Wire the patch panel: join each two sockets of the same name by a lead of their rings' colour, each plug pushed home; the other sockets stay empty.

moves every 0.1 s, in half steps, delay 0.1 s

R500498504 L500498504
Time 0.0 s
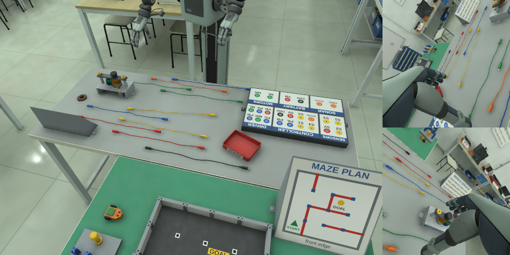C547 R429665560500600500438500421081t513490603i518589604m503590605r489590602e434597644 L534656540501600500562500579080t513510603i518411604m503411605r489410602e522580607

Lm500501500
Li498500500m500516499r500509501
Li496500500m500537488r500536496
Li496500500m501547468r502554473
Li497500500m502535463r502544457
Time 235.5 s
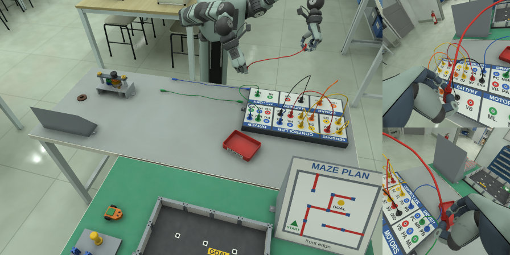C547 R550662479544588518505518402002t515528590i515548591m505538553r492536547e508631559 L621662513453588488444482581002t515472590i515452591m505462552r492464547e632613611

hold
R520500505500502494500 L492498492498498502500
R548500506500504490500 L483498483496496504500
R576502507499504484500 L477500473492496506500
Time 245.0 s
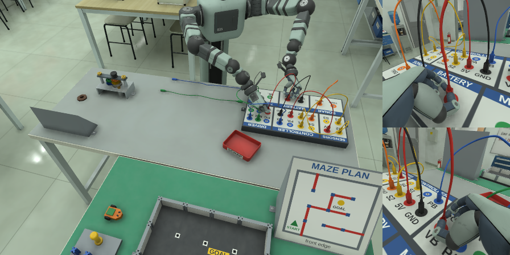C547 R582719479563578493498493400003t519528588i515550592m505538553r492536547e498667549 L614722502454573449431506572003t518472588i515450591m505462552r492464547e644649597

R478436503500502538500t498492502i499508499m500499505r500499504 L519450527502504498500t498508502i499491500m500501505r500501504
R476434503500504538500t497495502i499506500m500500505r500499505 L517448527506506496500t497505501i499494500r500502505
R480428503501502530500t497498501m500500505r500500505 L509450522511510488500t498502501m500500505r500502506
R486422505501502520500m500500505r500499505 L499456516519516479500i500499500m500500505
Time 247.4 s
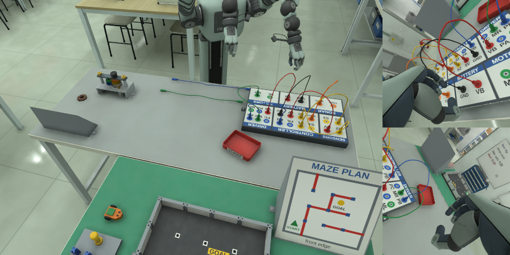C547 R533657507495600496500496400014t514520590i514558592m505537562r492534555e487603580 L616688516507600500480502598014t514479590i514442592m505463562r492466555e625614604

R402500562503500516500 L496498506500502496500
R404504560503500516500 L496498506502504496500
R406510558503500518500 L494498508502506492500
R416530553503500518500 L492498512502508488500
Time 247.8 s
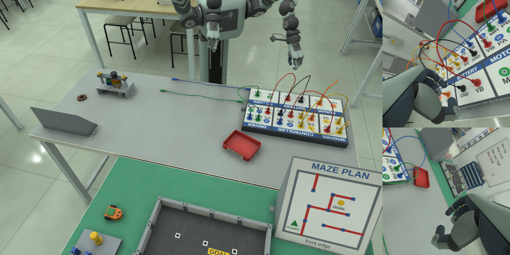C547 R515658518486599497501497400014t514520590i514558592m505537562r492534555e475600587 L615687517510600500482501598014t514479590i514442592m505463562r492466555e624613604

R436562543503500518500 L491500516503510486500
R455590528501500518500e487518477 L487500521505512482500
R475606515501500518500e510522458 L485500525505516476500
R488600508503500514500e526520453 L485500525503516476500
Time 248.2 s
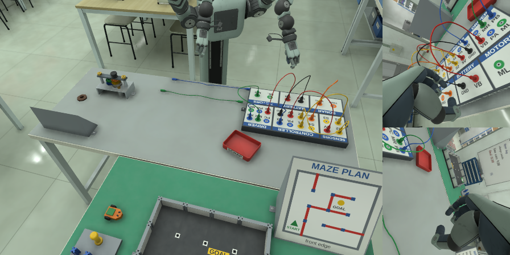C547 R502672526473596498501498400014t514520590i514558592m505537562r492534555e466601589 L613687521522598501490501599014t514479590i514442592m505463562r492466555e621611605

R494580508502498512500e528518459 L489500522501514480500
R496550508 L493498516502508488500
R498522506 L496498510502504494500
hold
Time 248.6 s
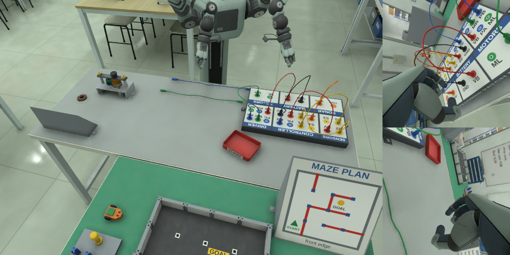C547 R501687527466594499502500400014t514520590i514558592m505537562r492534555e470605581 L611687524534594500499500600014t514479590i514442592m505463562r492466555e617608606

R500500502
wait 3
R502498500 L500500502
hold
R500500502500500502500
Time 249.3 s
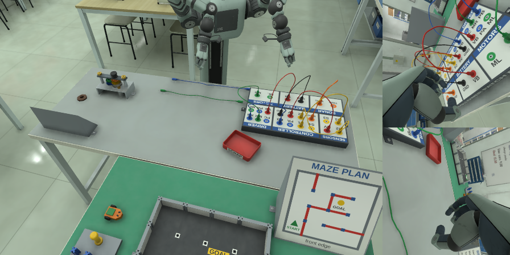C547 R501687527466594499502500400014t514520590i514558592m505537562r492534555e470605580 L611687524534594500499500600014t514479590i514442592m505463562r492466555e617608606

hold
hold
hold
B493499491
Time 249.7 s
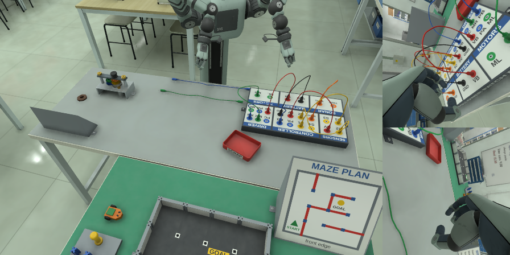C547 R501687527466594500502500400014t514520590i514558592m505537562r492534555e471605580 L612687524534594501499500600014t514479590i514442592m505463562r492466555e617608606

B481497475
B467496457
B457495444
L492492512 B452494438
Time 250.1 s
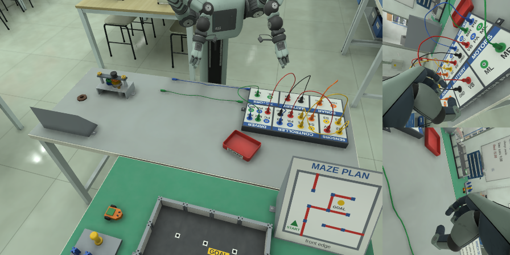C547 R491688535465594502495501400014t514520590i514558592m505537562r492534555e464605591 L601688525534594499505499600014t514479590i514442592m505463562r492466555e611608608

B454494440
B462495450
B475497466
B490499485
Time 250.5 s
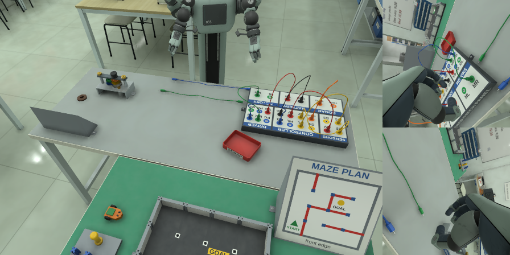C547 R465687565467594507478500402014t514520590i514558592m505537562r492534555e449605622 L571687536534594492522500598014t514479590i514442592m505463562r492466555e596608613

hold
hold
hold
hold
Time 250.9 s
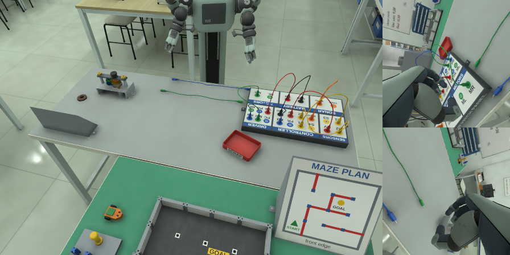C547 R463688566466594509476501403014t514520590i514558592m505537562r492534555e447605626 L569688535533594492524500597014t514479590i514442592m505463562r492466555e594608614

hold
hold
hold
hold
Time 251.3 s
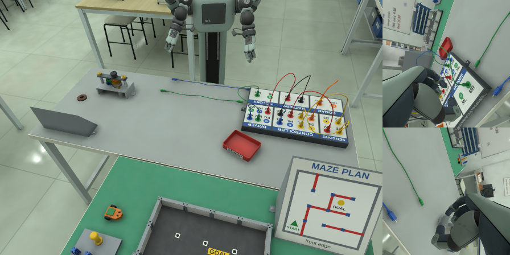C547 R462687568467594508476500403014t514520590i514558592m505537562r492534555e447605627 L568687537533594491525500597014t514479590i514442592m505463562r492466555e594608614

R506514498502500508500e535496485 L502514500498500492500t500502500i500498500
R508532498505502518500e573494467 L504530502495502482500
R508554496505504528500e602506446 L504554500493502474500
R506572496507504534500e619524435 L504572500493502468500
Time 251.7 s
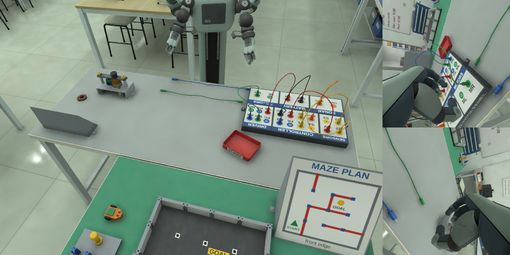C547 R463692567459591511475500403014t514520590i514558592m505537562r492534555e459605620 L569691536541591489525500597016t514481590i514440592m505463562r492466555e589609611

R506584498509504536500e629544433 L502584500493502464500
R504584498509504534500e630562439 L502586500491500464500
R502584502507502528500e604574442 L498584502491500470500
R502582502505502520500 L498580504493502478500
